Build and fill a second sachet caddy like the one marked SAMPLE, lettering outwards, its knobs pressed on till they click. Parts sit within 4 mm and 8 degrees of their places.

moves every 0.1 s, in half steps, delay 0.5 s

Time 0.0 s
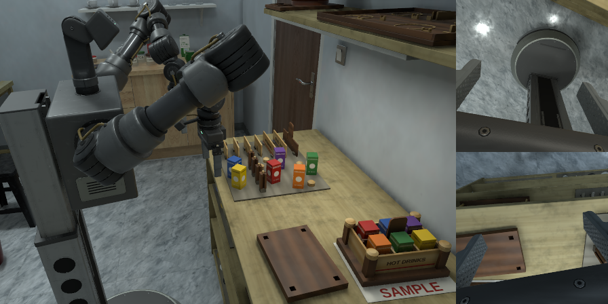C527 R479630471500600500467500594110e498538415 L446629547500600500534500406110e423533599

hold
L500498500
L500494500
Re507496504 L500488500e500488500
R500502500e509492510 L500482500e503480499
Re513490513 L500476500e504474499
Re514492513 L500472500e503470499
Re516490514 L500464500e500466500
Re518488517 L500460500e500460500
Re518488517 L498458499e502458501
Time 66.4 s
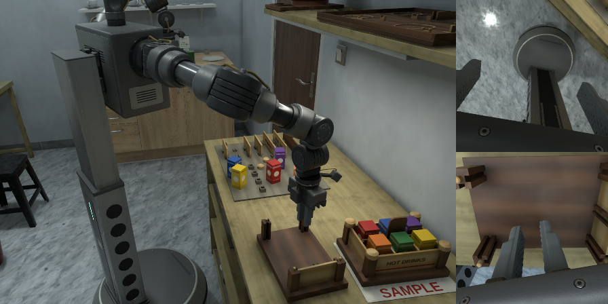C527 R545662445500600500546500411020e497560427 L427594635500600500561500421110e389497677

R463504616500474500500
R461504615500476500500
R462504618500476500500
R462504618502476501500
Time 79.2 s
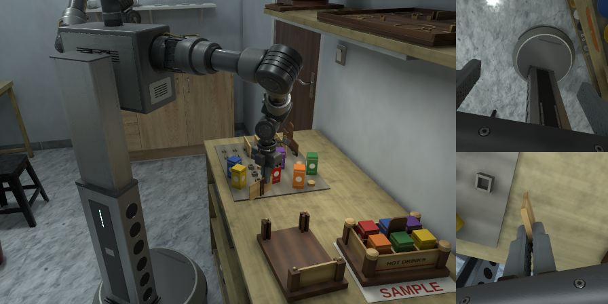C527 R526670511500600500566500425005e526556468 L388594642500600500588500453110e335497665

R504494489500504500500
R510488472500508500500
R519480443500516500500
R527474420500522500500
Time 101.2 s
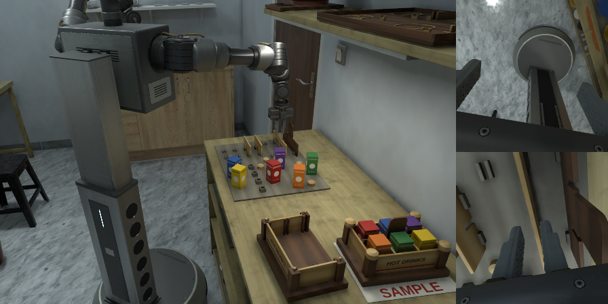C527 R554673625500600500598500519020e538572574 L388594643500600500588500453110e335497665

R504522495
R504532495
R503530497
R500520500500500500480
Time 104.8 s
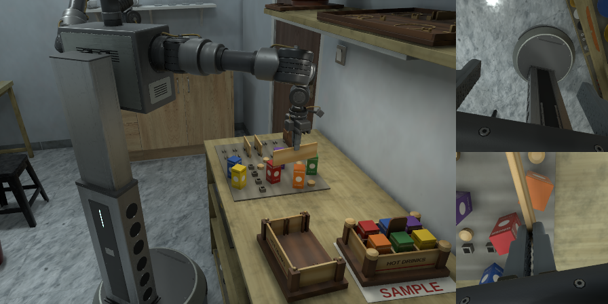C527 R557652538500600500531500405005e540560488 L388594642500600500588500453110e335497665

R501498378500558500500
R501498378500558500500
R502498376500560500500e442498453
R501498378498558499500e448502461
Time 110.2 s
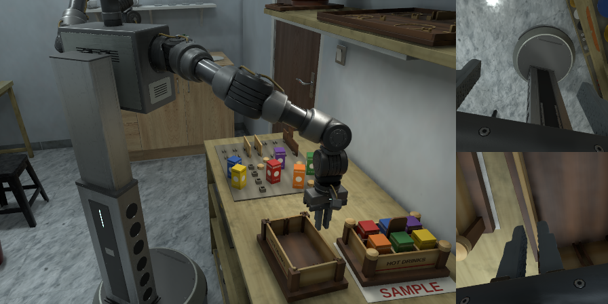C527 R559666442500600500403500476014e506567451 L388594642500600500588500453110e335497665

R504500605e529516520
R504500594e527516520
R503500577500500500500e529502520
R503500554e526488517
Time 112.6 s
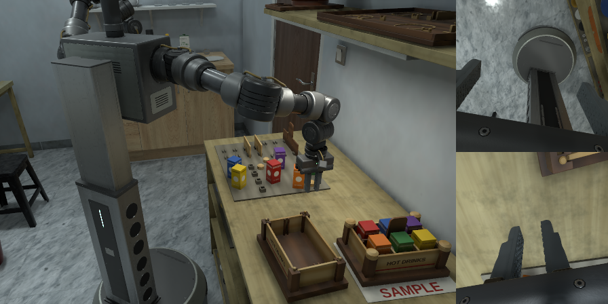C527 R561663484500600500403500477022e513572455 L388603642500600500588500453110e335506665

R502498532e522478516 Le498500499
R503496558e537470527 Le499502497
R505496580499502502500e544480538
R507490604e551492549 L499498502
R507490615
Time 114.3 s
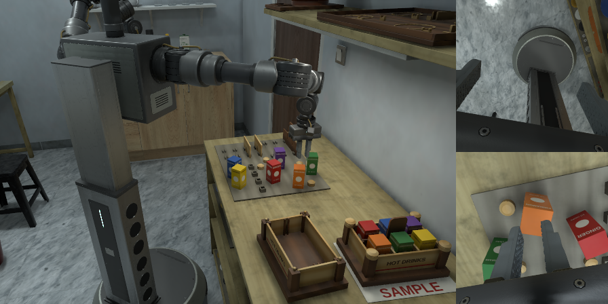C527 R564659539500600500402500478022e540569489 L388603642500600500588500453110e335507665

R506490618e511484616
R506492618e507470621
R508490619e498462624
R506490618501502498500e490470621
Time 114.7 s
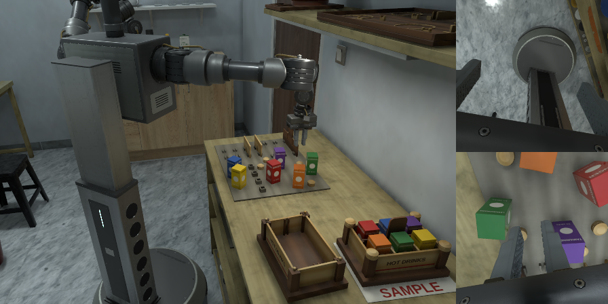C527 R565657563500600500402500479022e547570509 L388603642500600500588500453110e335507665

R508488619e481484624
R508488619e472494626
R506492612
R505496603
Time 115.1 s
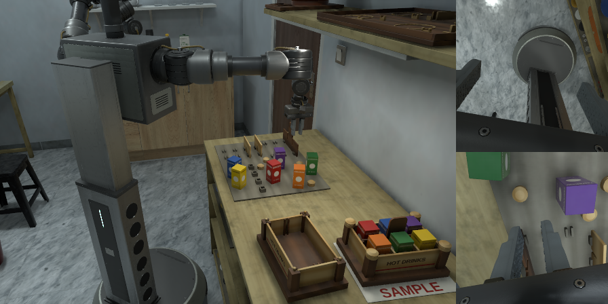C527 R566655586499600500402499480022e550567532 L388603642500600500588500453110e335507665

R504506582
R503518558
R503526528
R502524511
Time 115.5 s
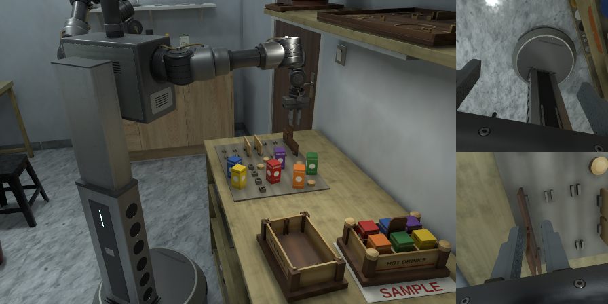C527 R567653609500600500402500481022e546563556 L388603642500600500588500453110e335507665

hold
R500506500
hold
R498500499
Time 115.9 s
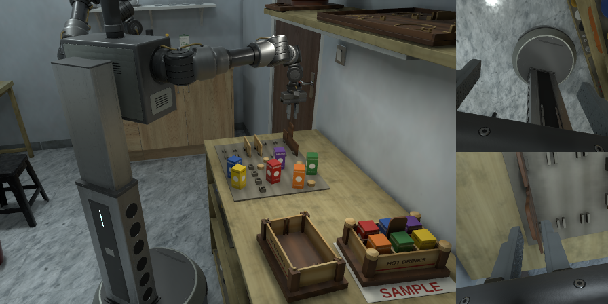C527 R568654625500600500402500481022e538566576 L388603643500600500588500453110e335507665

hold
hold
R501512498
R501526496500502500500
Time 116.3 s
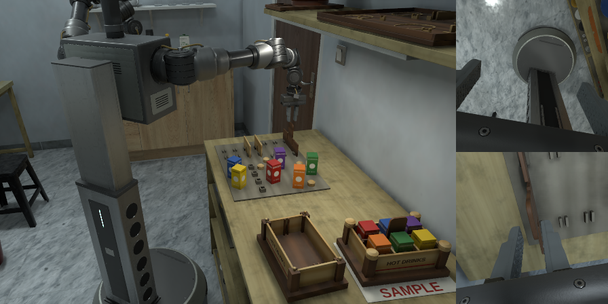C527 R568657627500600500402500480022e537568578 L388603642500600500588500453110e335507665

R499540497
R500546500
R500550500
R500548500
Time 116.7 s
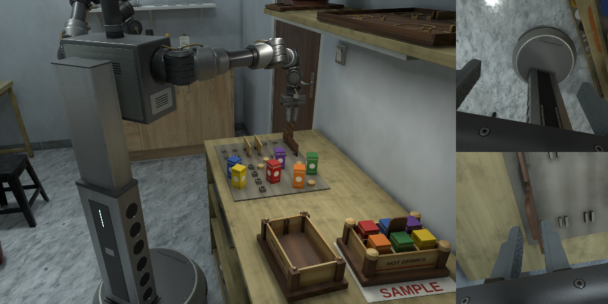C527 R568657627500600500402500481022e537568578 L388603642500600500588500453110e335507665

R501538498
R500524500
R500512500
hold
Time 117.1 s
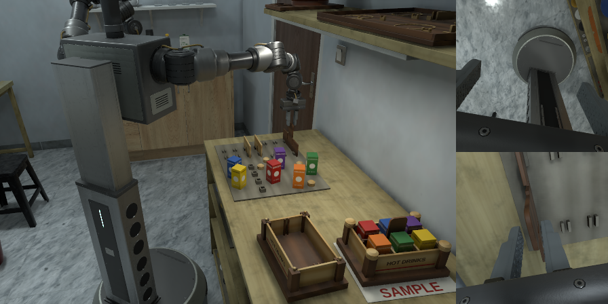C527 R568664627500600500402500481022e536573579 L388603642500600500588500453110e335507665

hold
R500500500500500500478
hold
hold
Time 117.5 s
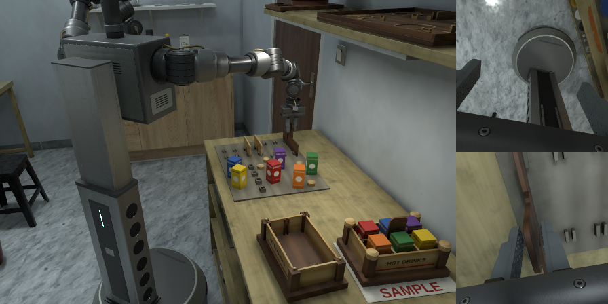C527 R568672626500600500402500481022e535578581 L388603642500600500588500453110e335507665

hold
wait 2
R498496499
R498486499
R501470498
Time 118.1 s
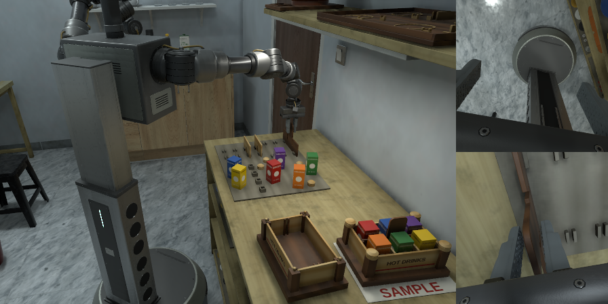C527 R568672627500600500402500481019e534579581 L388603642500600500588500453110e335507665

R501448498
R498434493
R496440475e525448458
R493456451
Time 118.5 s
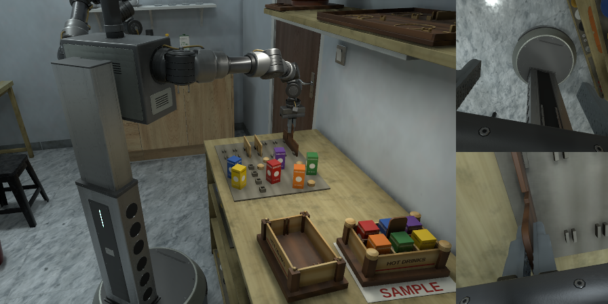C527 R568672627500600500402500481005e535578581 L388603642500600500588500453110e335507665

R490474418
R486484394499498502500
R482488380
R482490380
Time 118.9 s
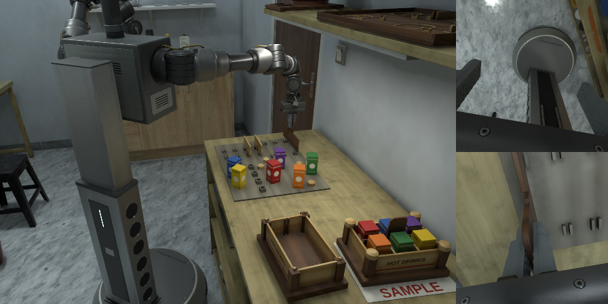C527 R568664626500600500402500481005e537573578 L388603642500600500588500453110e335507665

R482490390
R485492406
R488494435
R493496459500498500500
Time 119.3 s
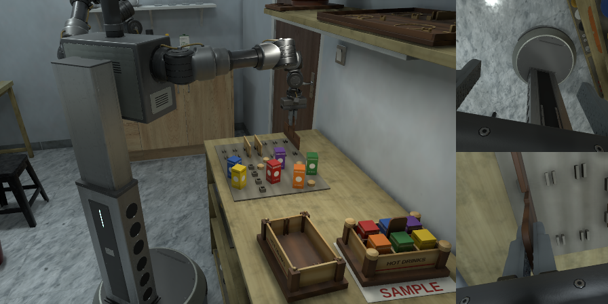C527 R567658613500600500402500481005e545566560 L388603643500600500588500453110e335507665

R498498482
hold
hold
hold
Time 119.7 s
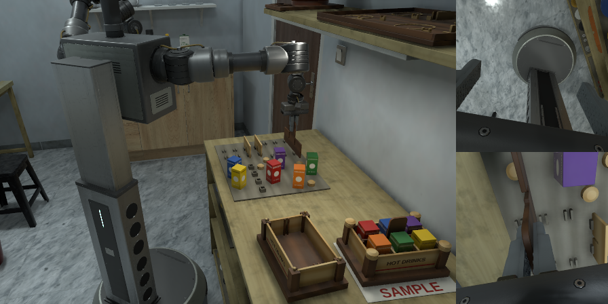C527 R563656589500600500402500480005e550565534 L388603642500600500588500453110e335507665

hold
R499500502
R498498506 B500500497
R497498509 L504500499500502500500 B500500493
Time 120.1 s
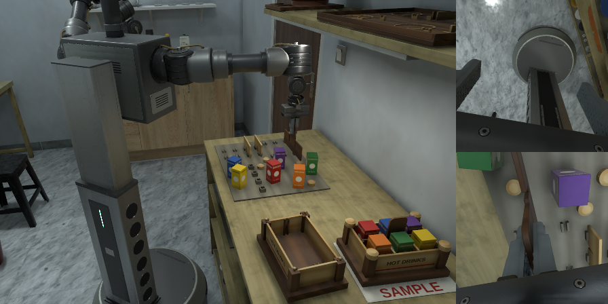C527 R563655586500600500402500480005e550565531 L388603642500600500588500453110e335507665

R496498511500498500500 L508500501 B500500489
R497500516e501490515 L513500500500504500500 B500500486
R497500522500496500500 L513500498 B500500484
R494500530500494500500 L511500498500504500500 B500500481
R490500537500494500500 L507500498 B500500479
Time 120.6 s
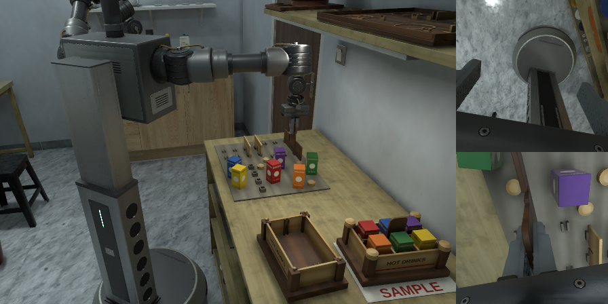C527 R563655586500600500402500480005e550565531 L388603642500600500588500452110e335507665

R490500543500494500500 L506500500 B500500478
R490498547500492500500 L504500499500502500500 B500500478
R491500552500490500500 L504500499 B500500477
R488498555500490500500 B500500477
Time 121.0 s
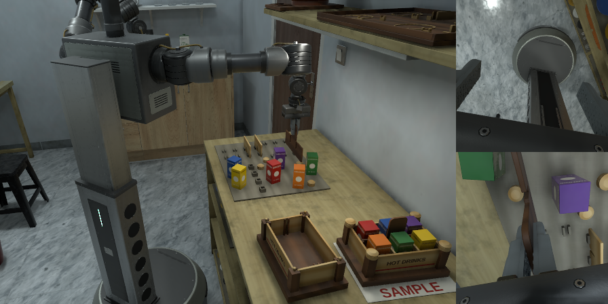C527 R564655583500600500402500482005e549564528 L394603642500600500585500447110e342506667

R488500555500492500500 B500500478
R488498555500492500500 L497498501 B500500480
R488498553500492500500 L496500501 B500500482
R489498551500492500500 L493500502500498500500 B500500484
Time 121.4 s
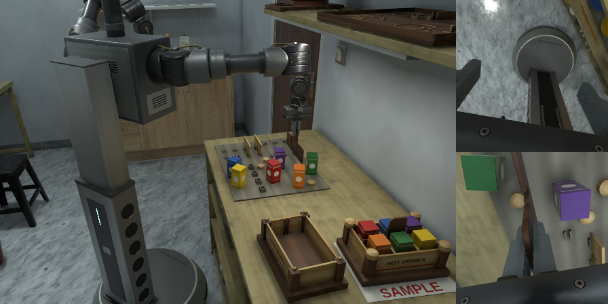C527 R564655579500600500401500484005e548564526 L401603642500600500581500441110e352506670

R490500547501492498500 L491500501 B500500487
R492500542501492498500 L490500503500496500500 B500500491
R493498533500494500500 L489500502 B500500494
R493498527500496500500 L489500502500496500500
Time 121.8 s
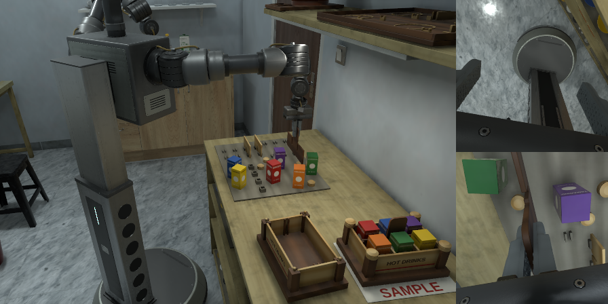C527 R565655579500600500401500484005e546564526 L408603641500600500576500436110e360506672

R495498521500496500500 L489500502
R496500518 L491500501500498500500
R498500512 L491500501500498500500
R498500506
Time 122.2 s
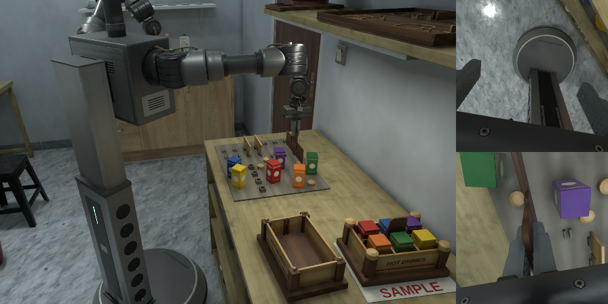C527 R564655581500600500402500482005e545564528 L410603640500600500575500434110e364506673

hold
hold
hold
R498492489e502486488
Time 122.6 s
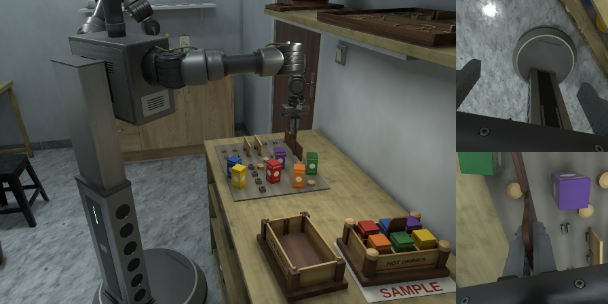C527 R563655585500600500402500480005e544564532 L409603641500600500576500435110e362507674

R496482475e501476477
R492466455e504468451
R489456433e504470425
R487456413e501464410
R486468400500498500500e497472404
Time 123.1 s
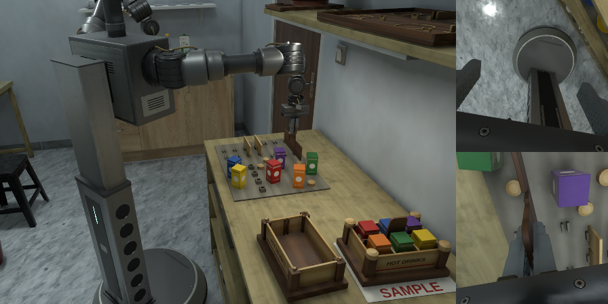C527 R563655586500600500402500480005e544564533 L408603641500600500576500435110e362507674

R482486390e492484394
R482500390
R484506397
R487506415
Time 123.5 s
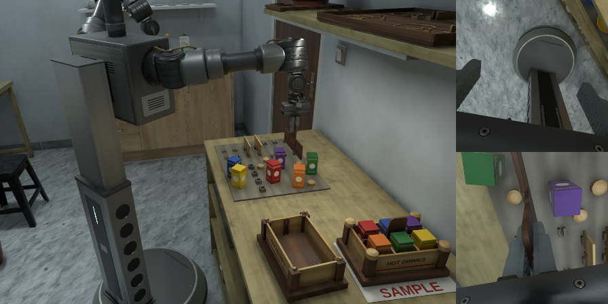C527 R562650578500600500402500480005e545559524 L408603641500600500576500435110e362507674

R490504442
R493502466
R497500484
hold
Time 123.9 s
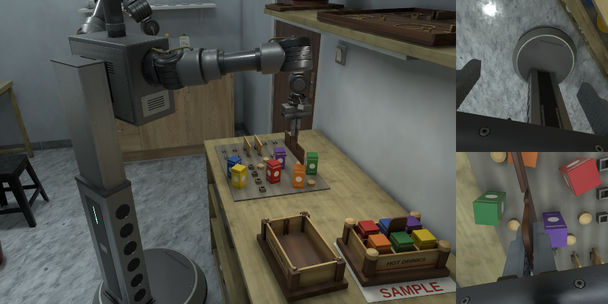C527 R559646558501600500402501480005e544556503 L408603641500600500576500435110e362507674

hold
hold
hold
R500500500e501494504 L500494500e500494500
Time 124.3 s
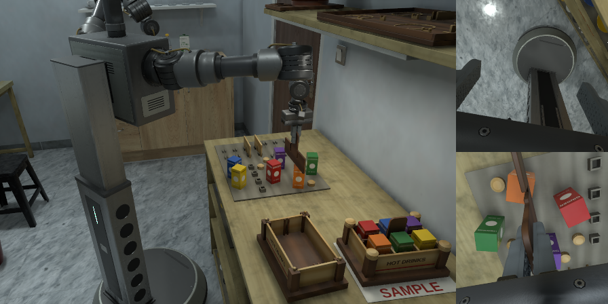C527 R557647545500600500402500479005e541558491 L408603640500600500576500435110e362507674

Re502486505 L500484500e500484500
Re504480508 L500474500e500474500
Re504480508 L498470499e501468503
Re502480507 L498470499e501468503
R500498500e502484505 L500474500e502474501
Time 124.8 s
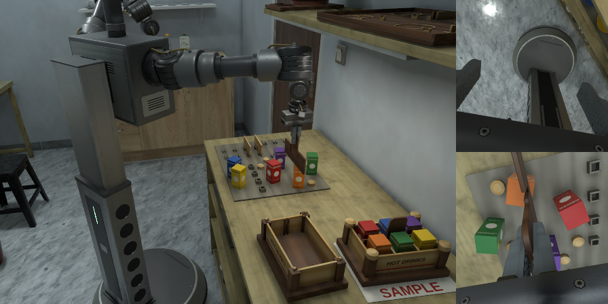C527 R557647544500600500402500479005e541558490 L408603641500600500576500435110e362507674

Re501490503 L500484500e500486500
R500498500500498500500 Le500494500
hold
hold
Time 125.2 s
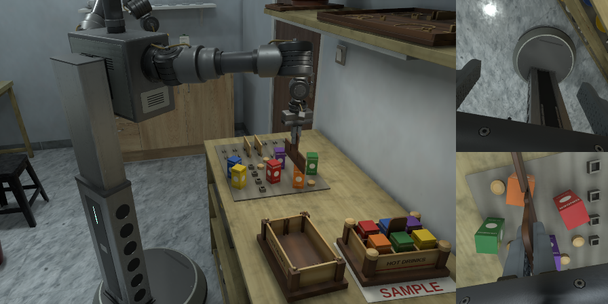C527 R557647544500600500402500479005e541555491 L408599641500600500576500435110e362503674

R498498499
R498498489
R495498471
R492498442
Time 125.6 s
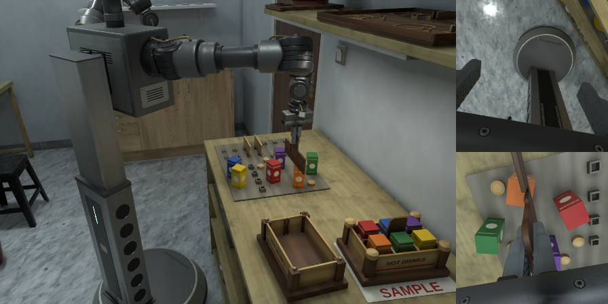C527 R557647544500600500402500479005e542553492 L408595641500600500576500435110e362499674

R488496418
R484494397
R482494386
R481496383 L498500499
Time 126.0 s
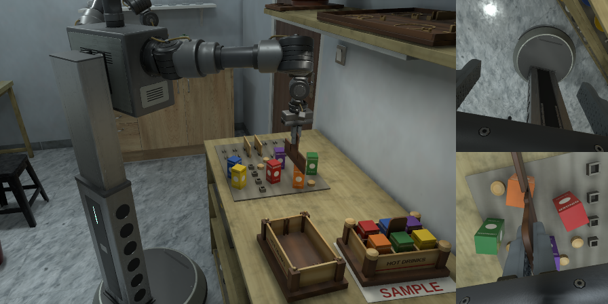C527 R557647543500600500402500479005e541553491 L408596641500600500576500435110e362499674

R481496382499498502500
R482496384
R482496384e428522414
R482496384e423504421
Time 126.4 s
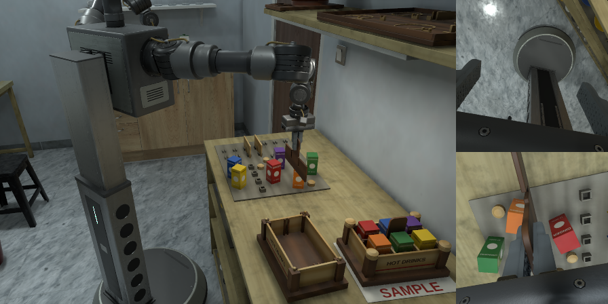C527 R555646527500600500402500479005e536555477 L408595641500600500576500435110e362499674

R482496380498498499500e423484427
R482494380e427472435
R481494382e428460444
R482494384e433446454
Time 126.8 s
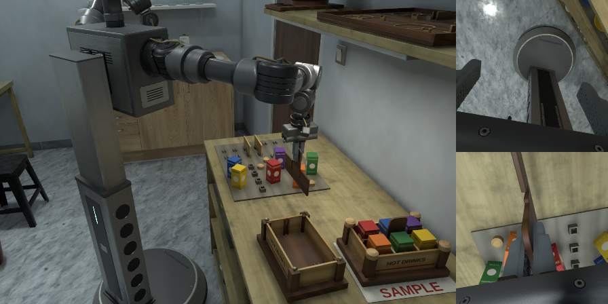C527 R552646504500600500403500478005e524562457 L408596641500600500576500435110e362499674

R483496382e440434465
R485494383e448440474
R485494383
R484494387500498500500
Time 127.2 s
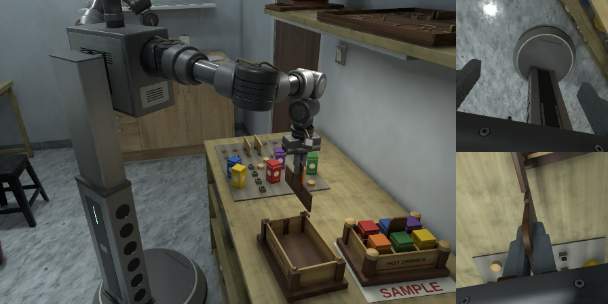C527 R549645481500600500403500477005e509561443 L408596641500600500576500435110e362499674

R484498393
R486508417
R492520444
R495526471
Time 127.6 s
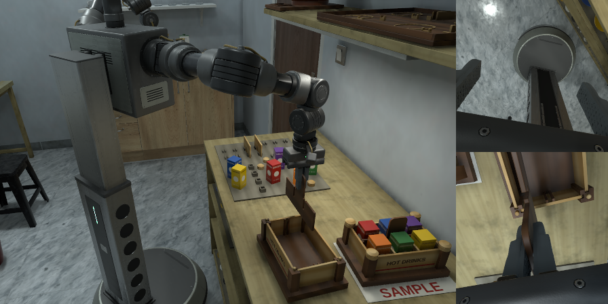C527 R546644458500600500403500477005e498550435 L408595641500600500576500435110e362499674

R499524489
R500514500
hold
R498500499
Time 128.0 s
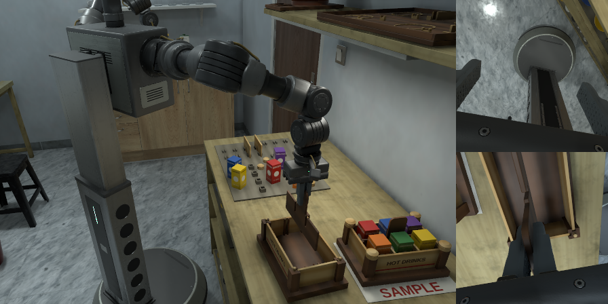C527 R543645440499600500403499476005e490546432 L408595640500600500576500435110e362499674

hold
hold
hold
R501504503
